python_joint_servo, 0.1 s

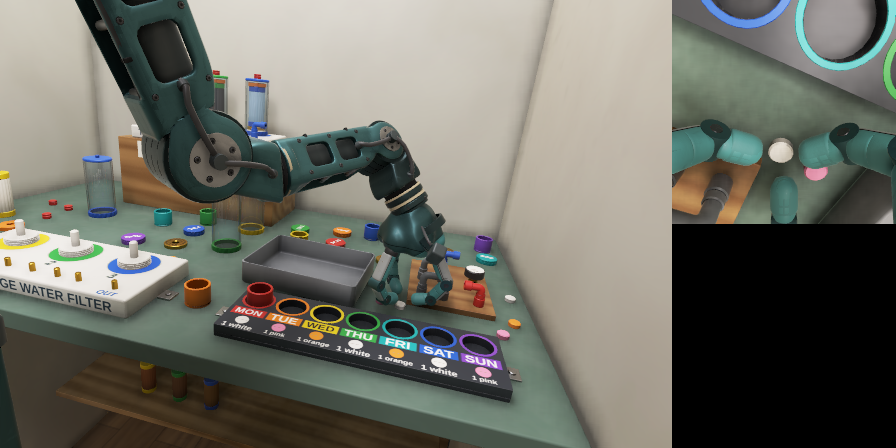R joints 37 15 83 -35 -77 -118, 380 -299 14, 0 0 -100, 12 99 0, 26, tips 0 -24 136, 17 10 136, -17 10 135. Torso joints 783. Base. Camera -192 -297 317, 93 18 -31, 22 -97 9
arm.servo_j([0.640, 0.256, 1.446, -0.603, -1.351, -2.066])
arm.gripper.move(0.026)
arm.move_thumb(0.000, -0.024, 0.136)
arm.move_index(0.017, 0.010, 0.136)
arm.move_middle(-0.017, 0.010, 0.135)
torso.move(0.783)
base.move(0.000, 0.000, 0.000)

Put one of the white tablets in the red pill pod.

arm.servo_j([0.640, 0.259, 1.430, -0.605, -1.340, -2.058])
arm.move_thumb(0.000, -0.022, 0.137)
arm.move_index(0.019, 0.011, 0.137)
arm.move_middle(-0.019, 0.011, 0.136)
